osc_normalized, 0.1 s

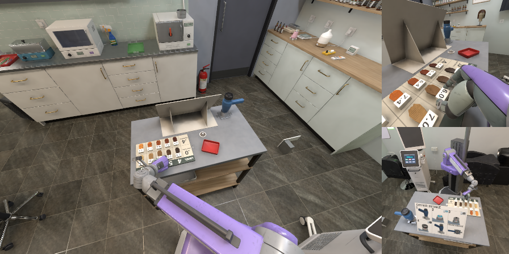R 346 512 37, 45 47 -75, 72 -69 0, 9, tips 16 26 121, 15 67 123, 7 33 70, -8 28 65, -17 31 57. Base. Head 20 50. Camera 27 199 818, 60 22 -77, 34 -94 0

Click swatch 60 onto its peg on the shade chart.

[0.007, 0.002, -0.005, 0.000, 0.000, 0.000, 1.00, 0.000, 0.000, 0.000, 0.000, 0.000, 0.000, 0.000, 0.000, 0.000, 0.000, 0.000, 0.000, 0.000, 0.000, 0.000, 0.000, 0.000, 0.000, 0.000, 0.000]
